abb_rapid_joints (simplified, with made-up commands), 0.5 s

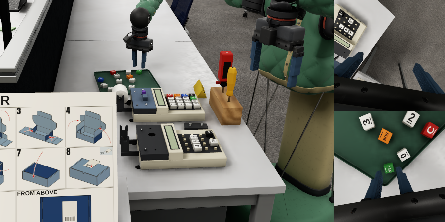R joints 104 85 -116 129 -98 79 10, 534 -466 47, 0 0 -100, 56 -83 0, 30. L joints 109 67 -91 103 -79 105 -143, 715 465 354, 0 0 -100, 0 100 0, 110. Torso joints 523. Base. Camera 1479 1145 711, -51 -74 -43, -84 55 5
T_ROB_R: MoveAbsJ [103.7,85.3,-116.4,128.9,-97.7,79.3,9.8], v10, fine, tool0;
T_ROB_R: g_MoveTo 29.9;
T_ROB_L: MoveAbsJ [109.3,67.0,-90.9,102.7,-78.9,104.5,-143.0], v10, fine, tool0;
T_ROB_L: g_MoveTo 110.0;
Set_torso [523.3];
Set_base [0.0,0.0,0.0];

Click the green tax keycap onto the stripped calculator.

T_ROB_R: MoveAbsJ [101.8,84.7,-117.1,128.4,-99.3,77.2,10.3], v50, fine, tool0;
